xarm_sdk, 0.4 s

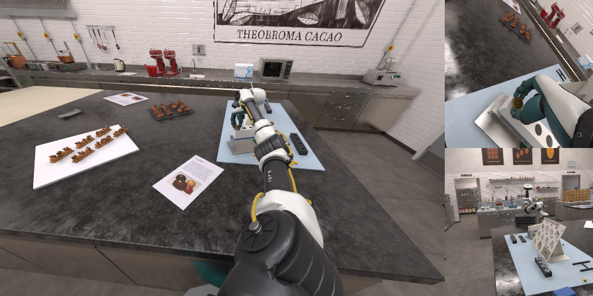R 382 -788 167, 0 0 -100, 88 -48 0, 24, tips 15 28 125, 24 66 126, 6 68 125, -10 40 63, -22 39 57. Base. Head -58 34. Camera 56 -83 563, 41 -70 -58, -85 -53 3
arm.set_servo_cartesian([381.8, -788.5, 166.6, 180.0, -0.1, 61.6])
arm.set_gripper_position(215)
arm.move_thumb(15.1, 27.8, 124.6)
arm.move_index(24.0, 65.9, 125.5)
arm.move_middle(6.2, 68.2, 125.2)
arm.move_ring(-9.8, 39.9, 63.3)
arm.move_little(-21.6, 39.0, 57.5)
base.move(0.0, 0.0, 0.0)
head.move(-58.2, 34.3)

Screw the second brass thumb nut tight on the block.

arm.set_servo_cartesian([381.8, -789.0, 166.4, 179.9, -0.1, 55.5])
arm.set_gripper_position(64)
arm.move_thumb(15.6, 38.0, 122.4)
arm.move_index(23.3, 60.2, 124.3)
arm.move_middle(6.1, 64.7, 124.0)
arm.move_ring(-9.8, 40.1, 64.7)
arm.move_little(-20.7, 39.2, 58.8)
base.move(-0.1, 0.0, 0.0)
